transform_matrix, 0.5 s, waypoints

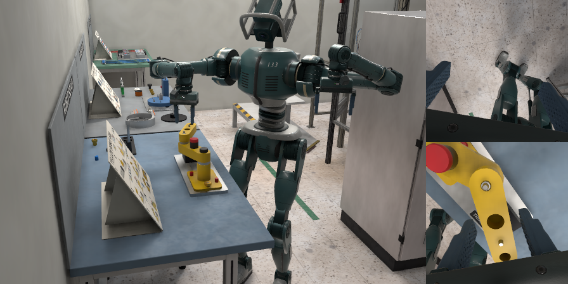R 449 -181 1073, 0 0 -100, 36 -93 0, 54. L 311 391 1169, 0 0 -100, 34 -94 0, 110. Base. Camera 1828 779 1608, -80 -48 -35, -51 86 0
right matrix: 0.933 0.360 0.002 0.449 0.360 -0.933 -0.001 -0.181 0.001 0.002 -1.000 1.073; gripper: 0.054
left matrix: 0.941 0.338 0.000 0.311 0.338 -0.941 -0.004 0.391 -0.002 0.004 -1.000 1.169; gripper: 0.110
base: 0.000 0.000 0.000

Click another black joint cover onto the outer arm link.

right matrix: 0.950 0.313 -0.002 0.453 0.313 -0.950 0.002 -0.380 -0.002 -0.003 -1.000 1.066
left matrix: 0.941 0.338 0.000 0.311 0.338 -0.941 -0.004 0.390 -0.002 0.004 -1.000 1.169
